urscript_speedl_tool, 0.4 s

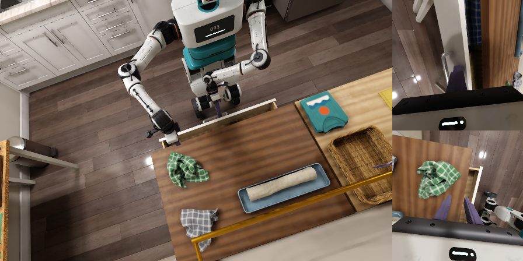R -240 991 322, 0 100 0, -31 0 95, 40. L -18 1229 539, 20 75 -63, 23 -66 -72, 0. Base. Camera 1976, -13 93 34, 99 14 0

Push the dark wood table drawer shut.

speedl(in_tool([0.000, 0.000, 0.000, 0.00, 0.00, 0.00]), a=5) # right
rq_move(175) # right
speedl(in_tool([0.000, 0.000, 0.000, 0.00, 0.00, 0.00]), a=5) # left
rq_move(254) # left
set_base([0.042, 0.000, 0.000])
